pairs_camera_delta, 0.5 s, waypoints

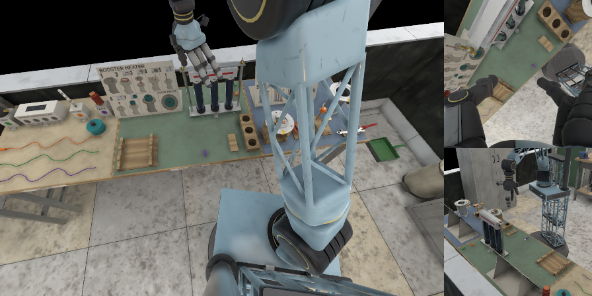R -118 -323 729, 0 47 88, 72 61 -33, 79, tips 0 -53 176, 30 125 157, 0 50 178, -30 125 157. Camera 1687, 0 -47 -88

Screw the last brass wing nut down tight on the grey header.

done
